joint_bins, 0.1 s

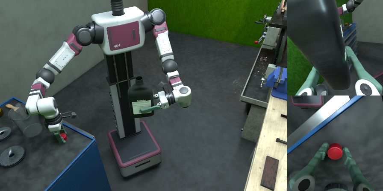R joints 13 58 75 -123 94 -85, 391 -458 977, 1 0 -100, 97 -24 1, 37. L joints 40 1 43 -96 94 80, 462 -53 1078, -26 -95 -17, -97 26 0, 55. Torso joints 888. Camera 1186 -319 1789, -72 27 -64, 40 92 -5

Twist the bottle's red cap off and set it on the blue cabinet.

128 128 128 128 128 128 144 128 128 127 128 128 128 117 128
